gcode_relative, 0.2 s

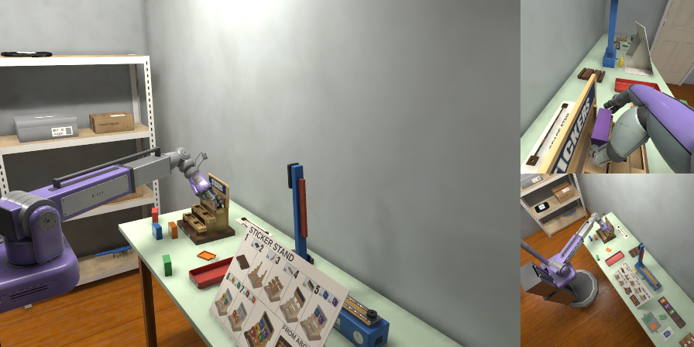R 745 135 159, 52 -9 -85, -23 -97 -3, 68, tips 15 6 122, 24 89 123, 7 88 123, -8 30 70, -18 31 63. Base. Camera -38 -1244 797, 56 76 -31, 81 -59 1

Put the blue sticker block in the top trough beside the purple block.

G91 G1 X-8.9 Y1.7 Z12.4 A0.0 B0.0 C0.0 S69.1
M100 (thumb) 0.2 -1.6 -0.3
M100 (index) 0.1 2.3 -0.1
M100 (middle) 0.1 1.8 0.0
M100 (ring) -0.7 1.7 4.8
M100 (little) -0.2 1.2 2.7
